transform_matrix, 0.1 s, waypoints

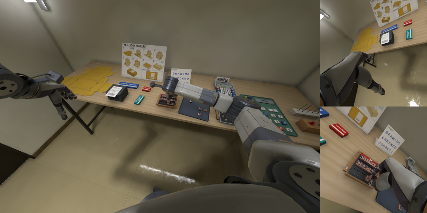R 634 -225 66, -1 0 -100, 86 -51 -1, 4, tips 15 33 124, 16 60 126, 6 44 64, -10 41 57, -22 41 52. L 518 260 257, 0 0 -100, -100 0 0, 96, tips 15 12 123, 21 -106 124, 4 -106 125, -13 -107 122, -28 -104 102. Base. Camera 128 -21 572, 66 -18 -73, -26 -96 0
right matrix: 0.505 0.863 -0.010 0.634 0.863 -0.505 0.002 -0.225 -0.003 -0.009 -1.000 0.066; gripper: 0.004; thumb: 0.015 0.033 0.124; index: 0.016 0.060 0.126; middle: 0.006 0.044 0.064; ring: -0.010 0.041 0.057; little: -0.022 0.041 0.052
left matrix: 0.000 -1.000 0.000 0.518 -1.000 0.000 0.001 0.260 -0.001 0.000 -1.000 0.257; gripper: 0.096; thumb: 0.015 0.012 0.123; index: 0.021 -0.106 0.124; middle: 0.004 -0.106 0.125; ring: -0.013 -0.107 0.122; little: -0.028 -0.104 0.102
base: 0.000 0.000 0.000

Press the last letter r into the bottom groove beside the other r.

right matrix: 0.501 0.865 -0.005 0.647 0.865 -0.501 0.003 -0.208 0.000 -0.005 -1.000 0.056; gripper: 0.000; thumb: 0.017 0.050 0.119; index: 0.019 0.043 0.119; middle: 0.006 0.045 0.063; ring: -0.011 0.043 0.056; little: -0.021 0.041 0.051
left matrix: 0.000 -1.000 0.000 0.518 -1.000 0.000 0.000 0.260 0.000 0.000 -1.000 0.257
